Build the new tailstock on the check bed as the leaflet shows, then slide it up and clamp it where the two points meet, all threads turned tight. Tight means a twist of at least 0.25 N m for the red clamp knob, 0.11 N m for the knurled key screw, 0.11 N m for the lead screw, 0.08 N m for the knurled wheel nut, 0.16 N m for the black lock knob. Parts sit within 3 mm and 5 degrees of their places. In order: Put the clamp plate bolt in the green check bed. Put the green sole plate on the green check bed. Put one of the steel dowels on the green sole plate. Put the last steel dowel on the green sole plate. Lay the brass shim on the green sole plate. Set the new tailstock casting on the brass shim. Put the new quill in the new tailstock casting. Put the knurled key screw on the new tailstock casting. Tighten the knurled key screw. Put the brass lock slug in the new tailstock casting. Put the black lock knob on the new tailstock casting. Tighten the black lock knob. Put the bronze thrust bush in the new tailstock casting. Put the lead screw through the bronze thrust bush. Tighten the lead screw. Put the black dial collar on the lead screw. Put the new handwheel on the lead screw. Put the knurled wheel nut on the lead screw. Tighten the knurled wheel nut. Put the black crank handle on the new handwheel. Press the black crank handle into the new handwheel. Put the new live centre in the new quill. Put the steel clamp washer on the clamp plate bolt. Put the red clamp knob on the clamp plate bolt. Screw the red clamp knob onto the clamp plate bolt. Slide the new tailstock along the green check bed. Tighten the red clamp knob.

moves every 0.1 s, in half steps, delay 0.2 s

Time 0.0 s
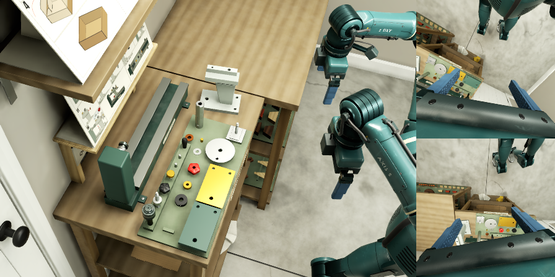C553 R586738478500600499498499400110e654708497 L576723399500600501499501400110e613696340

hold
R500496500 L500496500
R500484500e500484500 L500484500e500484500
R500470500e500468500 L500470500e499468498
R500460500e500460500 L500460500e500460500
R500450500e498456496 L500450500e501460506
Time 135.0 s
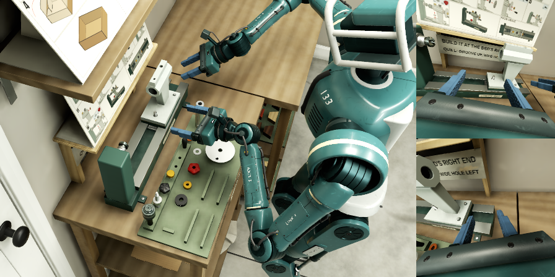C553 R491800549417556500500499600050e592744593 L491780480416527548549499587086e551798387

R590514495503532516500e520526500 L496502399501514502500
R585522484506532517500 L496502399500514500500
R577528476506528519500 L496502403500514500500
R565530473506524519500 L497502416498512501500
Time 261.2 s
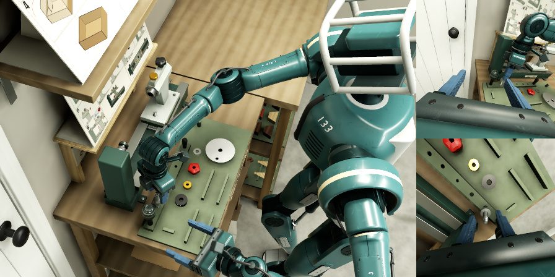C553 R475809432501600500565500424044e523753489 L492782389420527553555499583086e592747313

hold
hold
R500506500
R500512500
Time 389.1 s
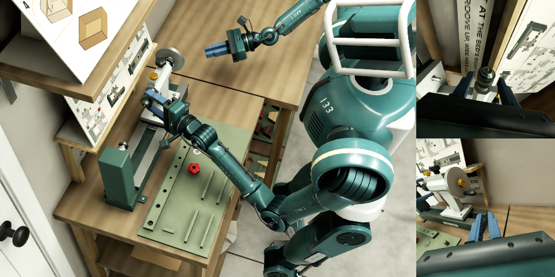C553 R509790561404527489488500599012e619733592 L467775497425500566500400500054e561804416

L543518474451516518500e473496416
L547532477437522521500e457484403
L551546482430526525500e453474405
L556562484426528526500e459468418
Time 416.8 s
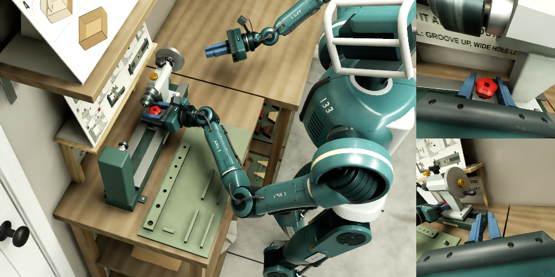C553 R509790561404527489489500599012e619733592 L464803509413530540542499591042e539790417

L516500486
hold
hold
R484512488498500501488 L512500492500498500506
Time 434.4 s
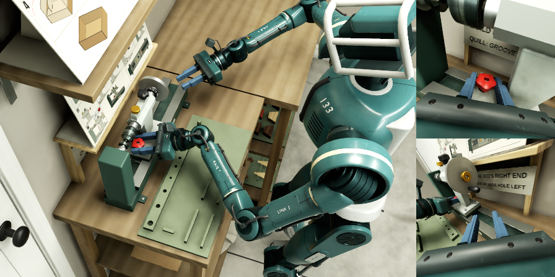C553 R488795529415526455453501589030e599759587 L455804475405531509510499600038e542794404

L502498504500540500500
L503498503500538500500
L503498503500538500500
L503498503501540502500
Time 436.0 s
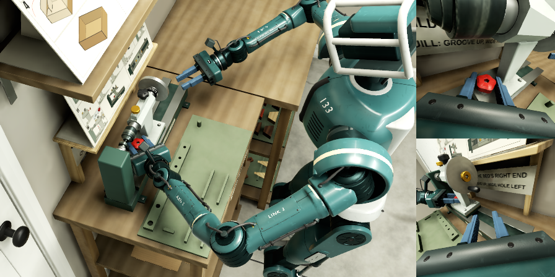C553 R488795529415526455453501589030e599759587 L457804478453530583587499550038e523762374

hold
L500498500
L498500501500500500510
L498500501500500500508
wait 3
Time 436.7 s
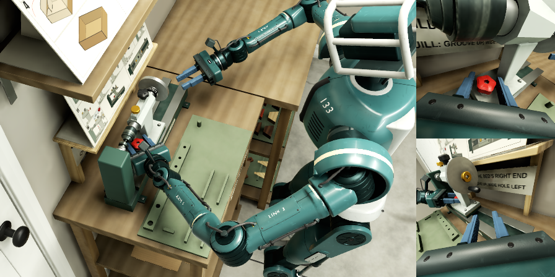C553 R488795529415526455453501589030e599759587 L457804478453530583587499550046e523762375

hold
L499500498500484500500
L497500499500466500500
L497502497500454500500
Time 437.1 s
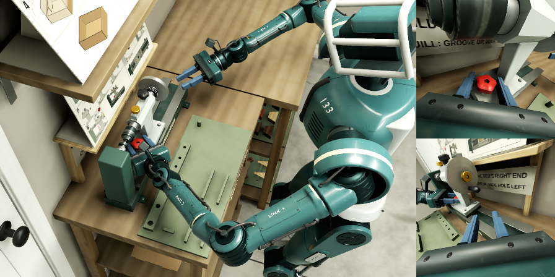C553 R488795529415526455453501589030e599759587 L456804478452530582586499551046e523762375

L492502493500444500500
L492502488500438500500
L496500486500436500500
L499500487500436500500e549564594
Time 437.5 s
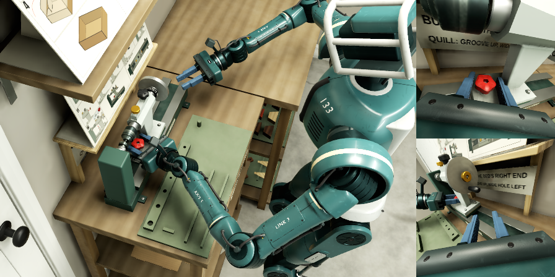C553 R488795529415526455453501588030e599759587 L455804478426531559562499578046e534782379

L500500491501438502500
L502500495501450502500
L503500497500464500500
L504500498500482500500
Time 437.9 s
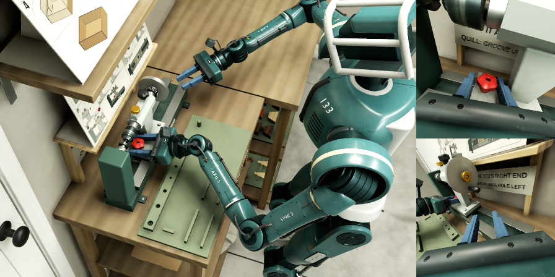C553 R488795529415526455453501589030e599759587 L455804475407531520521499598046e544796398

hold
L501500502
hold
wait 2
L501500502500500500460
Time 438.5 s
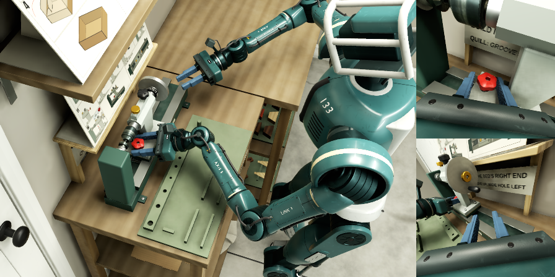C553 R488795529415526455453501589030e599759587 L455804475405531509509499600046e546797406

L501500502500500500460
L500500500500498500460
L499500498500498500490
L499498498500508500490
L499498503500522500490
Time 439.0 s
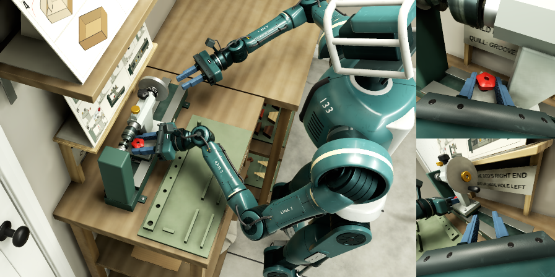C553 R488795529415526455453501589030e599759587 L455804475405531509510499600038e545797406

L498498505500534500500
L500498504500540500500
L502498505498542501500
L502498505498540501500
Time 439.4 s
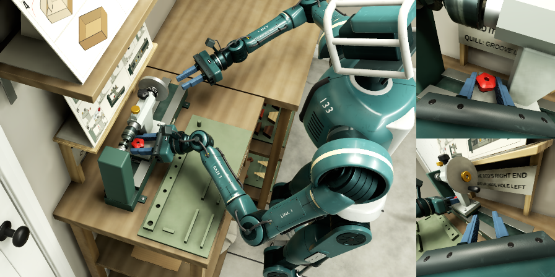C553 R488795529415526455453501589030e599759587 L455804476407531521522499598039e544796400

L504498505500540500500
L506496504500542500500
L506496504501542502500
L507496506501542502500
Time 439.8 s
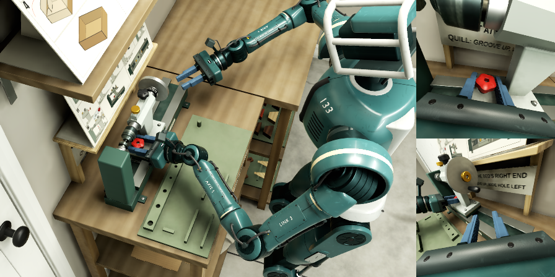C553 R488795529415526455453501589030e599759587 L455804477417531546548499588038e540791388

L507496506500542500500
L507496506500544500500
L508496507501544502500
L510494507501544502500
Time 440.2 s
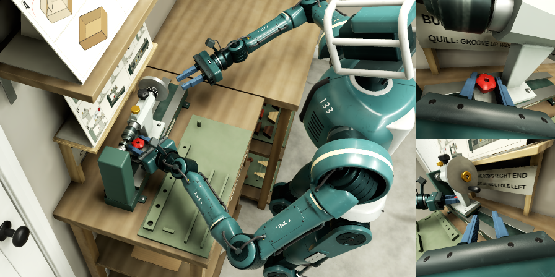C553 R488795529415526455453501589030e599759587 L456804478432531566570499572038e533781378

L508494503501536502500
hold
hold
hold
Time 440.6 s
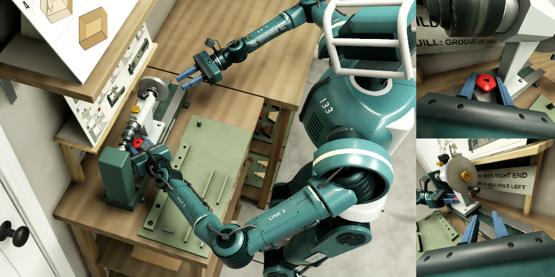C553 R487795529415526455454501589030e599759587 L457804478452531582586499551038e523763374

L501496502500502500500
L501498502500500500514
hold
L499506498
hold
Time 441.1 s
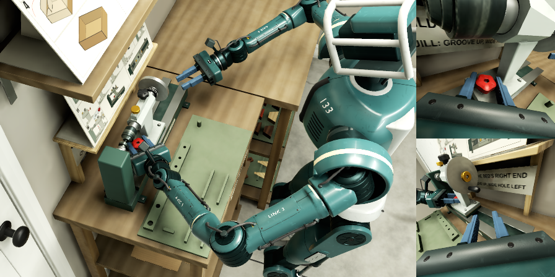C553 R488795529415526455453501589030e599759587 L457804478453530583587499550044e523762374

L501502497
L507496490
L513494479
L518490468
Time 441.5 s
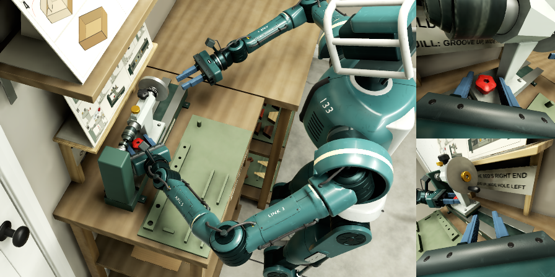C553 R488795529415526455453501589030e599759587 L457804478453530583587499550052e523762374

L524486461
L535482456500494500500
L549478452499484498500
L560474453497472499500
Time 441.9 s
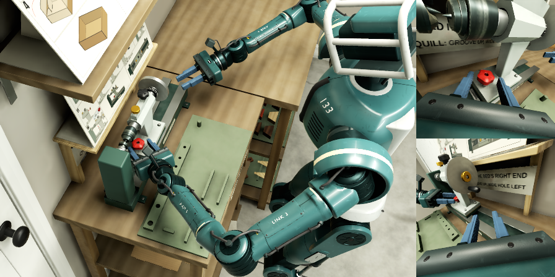C553 R488795529415526455453501588030e599759587 L461802472453531583587499550052e526760367

L565472455497462499500
L572470455499458498500
L577468457499460498500
L568472465499468498500
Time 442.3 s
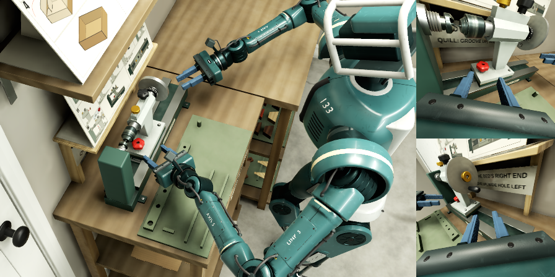C553 R488795529415526455453501588030e599759587 L474796462438533572575499566052e541772355

L550480475500478500500
L527490488500488500500
hold
hold
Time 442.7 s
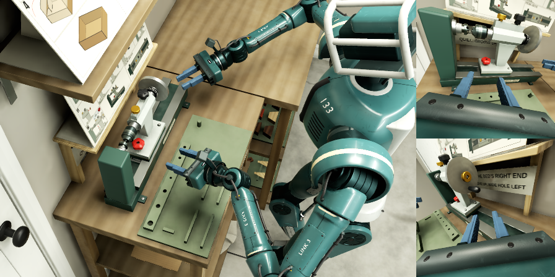C553 R488795529415526455453501588030e599759587 L488790454424534555558499582052e552779352

hold
hold
hold
R476482480495480504514
R452462460493462508500
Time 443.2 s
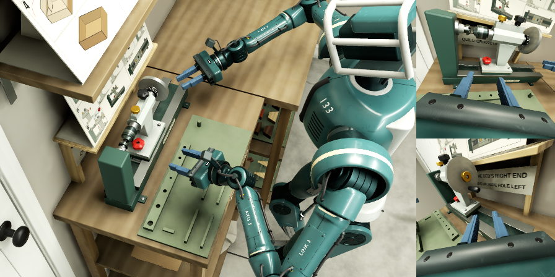C553 R488795529415526455453501589030e599759587 L489790453423534553556499583052e552779352

R443454455493456510500
R449458459495458509500 L500500500
R472474475498474505500
hold
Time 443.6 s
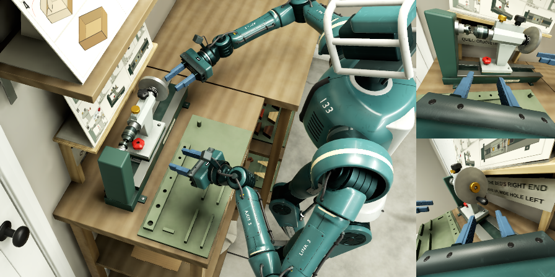C553 R479789522426520435434501575044e587758584 L489790453423535553556499583052e552779352

hold
hold
hold
R489502490
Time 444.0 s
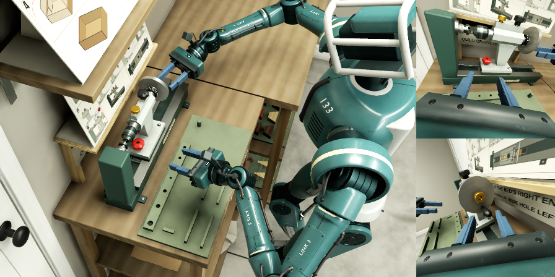C553 R475785519434518427426500567044e581758582 L490790453423534553556499583052e552779352

R478506481
R476506476
R479506477
R487504486
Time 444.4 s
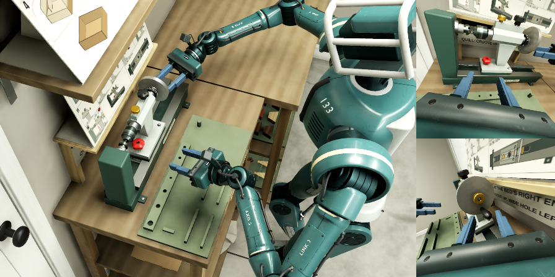C553 R473786517434518427426500567044e579759581 L490790453423534553556499583052e552779352

hold
hold
R500500500499500498481
hold
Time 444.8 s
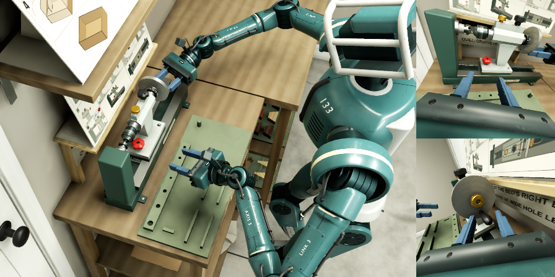C553 R470787513434518427426500567044e576760579 L490790453423534553556499583052e552779352

hold
hold
R500498500500500500513
hold
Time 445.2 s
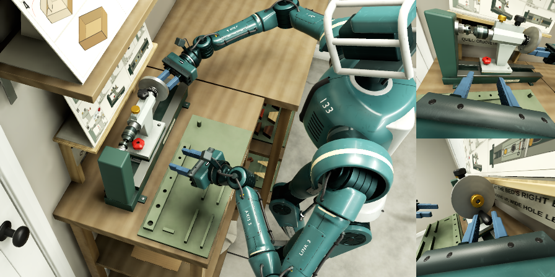C553 R470787513434518427426501567025e575760579 L490790453423534553556499583052e552779352

hold
hold
hold
hold
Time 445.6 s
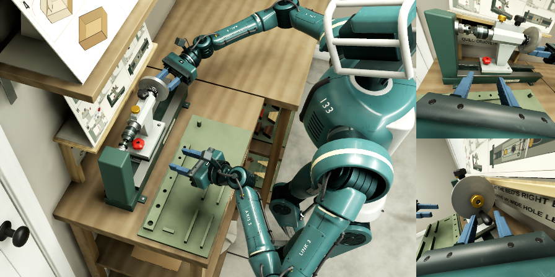C553 R470787513434518427426501567038e575760579 L490790453423534553556499583052e552779352

R509498511
R519496522
R530498533502506499500
R539504539502514499500
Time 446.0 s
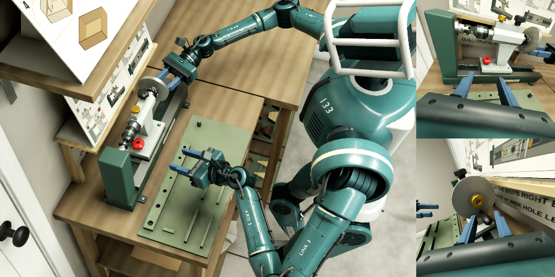C553 R471787514434518427426501567038e576759579 L489790453423534553556499583052e552779352

R551522550505530496500
R560540552507544492500
R554540542506542493500
R536534528504530494500
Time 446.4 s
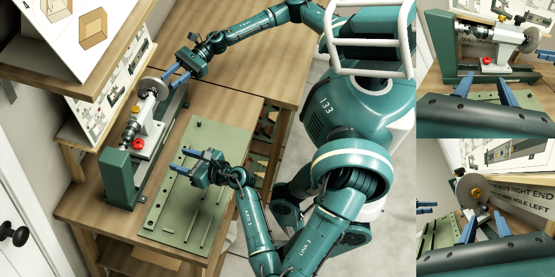C553 R479788523425521437435501576038e588758585 L489790453423534553557499582052e552779352

R517520514503516497500
hold
hold
hold
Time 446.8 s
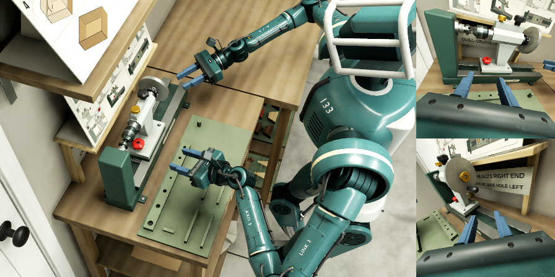C553 R488795530414526457455500589038e600760587 L490790453423534553556499583052e552779352

hold
hold
hold
hold
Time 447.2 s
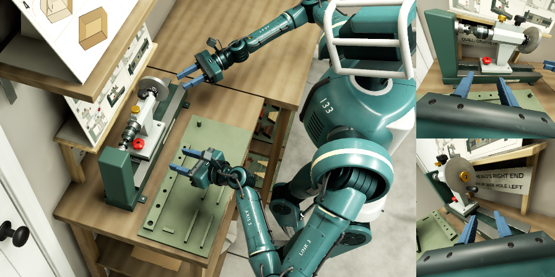C553 R488795530414526457455500590038e600760587 L490790453423534553556499583052e552779352

hold
hold
hold
hold
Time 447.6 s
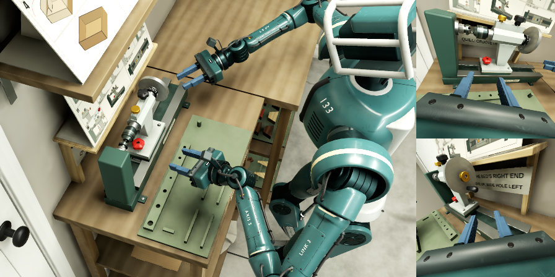C553 R488795530414526457455500590038e600760587 L490790453423534553556499583052e552779352

done
